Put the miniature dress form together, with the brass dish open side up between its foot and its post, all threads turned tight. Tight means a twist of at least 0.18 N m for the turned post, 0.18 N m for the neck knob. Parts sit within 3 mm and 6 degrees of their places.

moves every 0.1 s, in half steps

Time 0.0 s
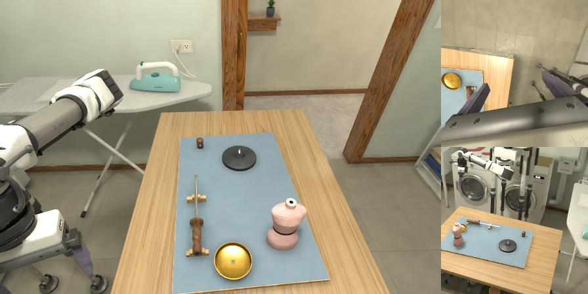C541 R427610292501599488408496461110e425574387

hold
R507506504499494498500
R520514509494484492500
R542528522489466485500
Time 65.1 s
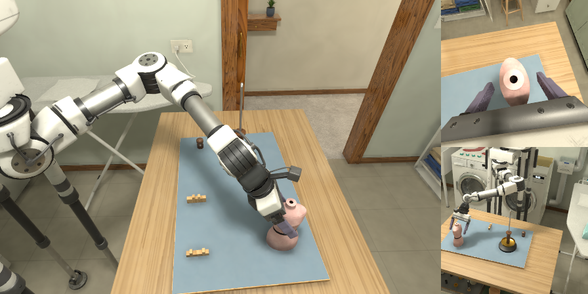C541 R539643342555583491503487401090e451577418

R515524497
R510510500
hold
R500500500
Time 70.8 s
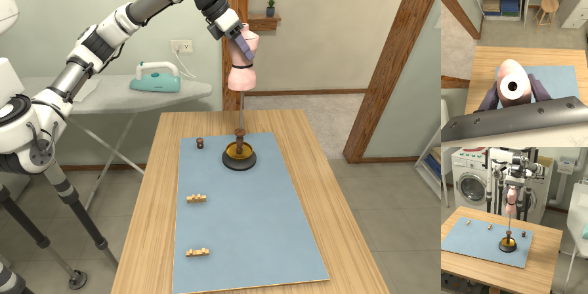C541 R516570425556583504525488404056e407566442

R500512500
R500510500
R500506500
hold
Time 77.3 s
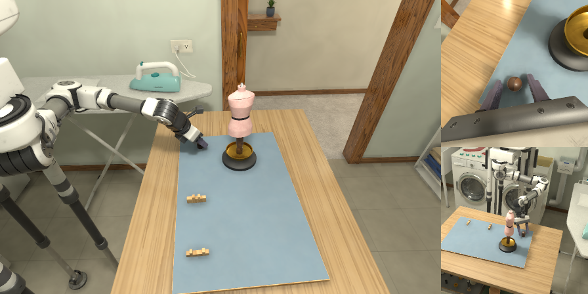C541 R478662443540584537568500427052e367610446

R500504500
hold
R500500500502500500460
R500500500502500500460
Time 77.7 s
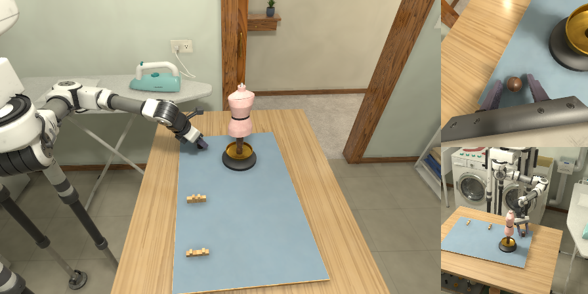C541 R478662443540584537568500427052e367610446

R500500500500500500460
hold
R500498500500500500462
hold
hold
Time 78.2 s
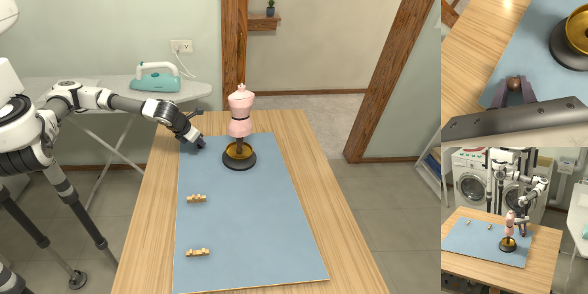C541 R478662443540584537568500427026e367610447

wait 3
R500486500
R502468499
R508436492500504500500
R516410485500506500500
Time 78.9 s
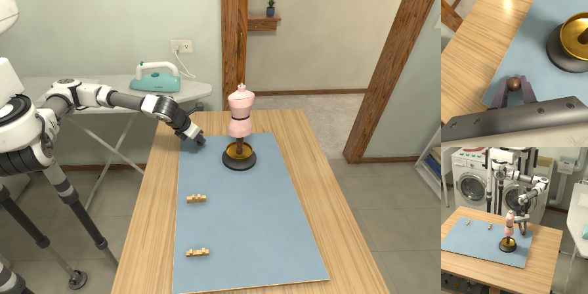C541 R478656442540584537568500426026e367607447

R524390477500510500500
R529382472500510500500
R533376467500512500500
R535374467500514500500
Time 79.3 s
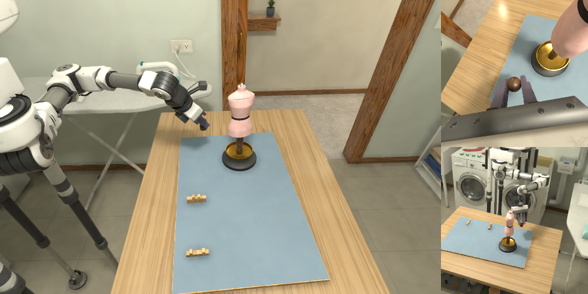C541 R483633437542584534562501422026e374595449

R535376465498514500500
R537378464498514500500
R540380460500514498500
R544384455500514498500
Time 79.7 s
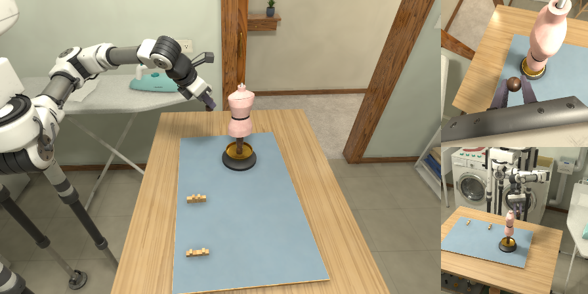C541 R490609430546584530554500416026e383582449

R548388452500512500500
R552392453500512500500
R556406464500510500500
R552428480500508500500
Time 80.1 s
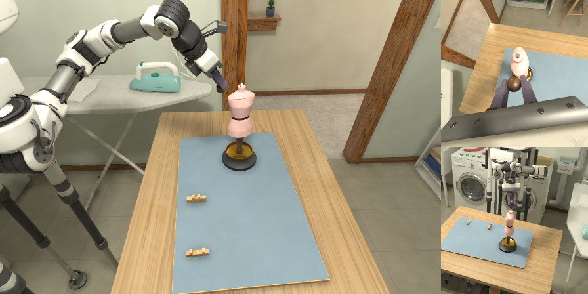C541 R500587421548584526547500412026e397569445

R544456496500506500500
R532478505
R519492507500500498500
R507498504
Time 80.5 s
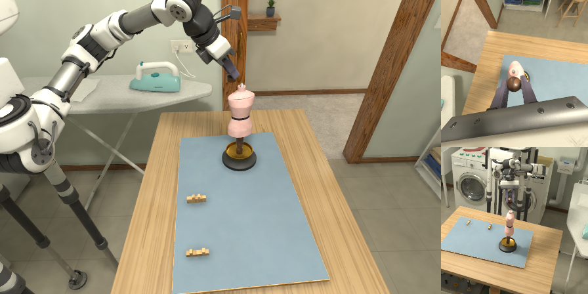C541 R507581421548584524545500411026e403566443

hold
hold
hold
R507502504
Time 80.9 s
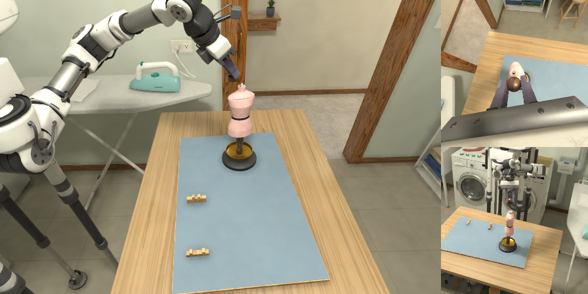C541 R507581421549584525545500411026e403566443

R518504510
R531508518
R536510521
R529512515
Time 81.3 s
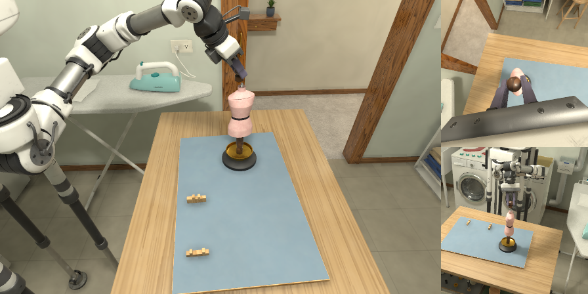C541 R513583424548584524545500411026e406567442

R518510510
hold
hold
hold
R500502500
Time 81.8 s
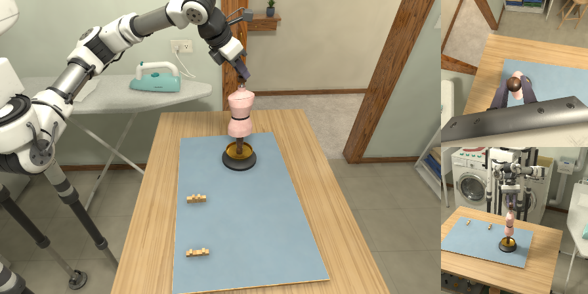C541 R515584425548584525545500411026e408567442

R500508500
R500512500
R500514500
R500512500
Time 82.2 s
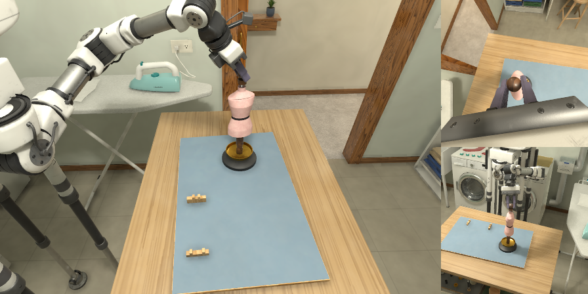C541 R515586425549584525545500411026e407568442

R500512500
R500510500
R500508500
hold
hold
R502500500500500500500
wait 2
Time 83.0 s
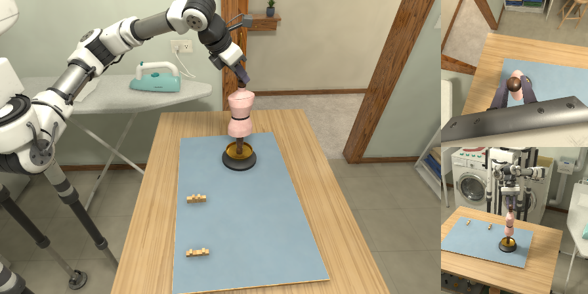C541 R515587425549584525545500411026e407569443

hold
R500500500
hold
hold
hold
R500500500500500500524
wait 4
